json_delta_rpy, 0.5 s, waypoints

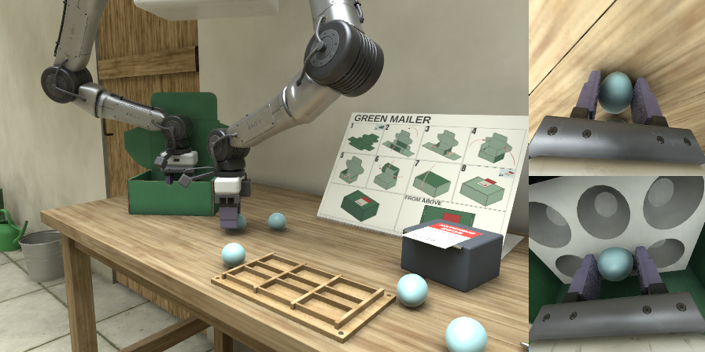R -89 -132 52, -6 -1 -100, 13 -99 0, 47. L 104 77 29, -1 0 -100, -99 -17 0, 41. Base. Camera 938 347 291, -96 -22 -18, -22 97 0

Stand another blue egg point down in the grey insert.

{"right": {"position": {"x": 3.2, "y": 3.5, "z": 56.8}, "rotation": {"roll": 1.4, "pitch": -0.2, "yaw": 0.0}, "grip": 0.61}, "left": {"position": {"x": -8.7, "y": 2.1, "z": 62.3}, "rotation": {"roll": -2.9, "pitch": 1.1, "yaw": 11.4}, "grip": 0.39}, "base": {"forward": -0.1, "left": -0.1, "turn_left": 0.0}}
